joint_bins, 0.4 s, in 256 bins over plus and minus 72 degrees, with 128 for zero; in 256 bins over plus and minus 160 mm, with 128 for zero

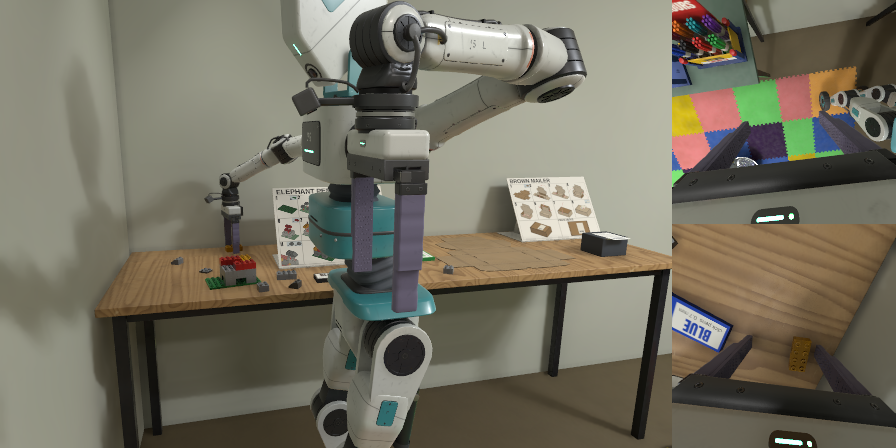R joints 68 79 -105 42 116 -64 -54, 310 -737 805, 0 1 -100, 19 -98 -1, 116. L joints 53 130 -55 106 113 -89 -18, 186 597 1091, 0 0 -100, 0 -100 0, 128. Torso joints 400. Base. Camera 364 1075 1257, -25 -95 -20, -97 25 1

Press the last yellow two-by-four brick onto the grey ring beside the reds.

127 128 128 128 128 129 128 152 128 128 128 128 128 128 128 255 128 128 128 128
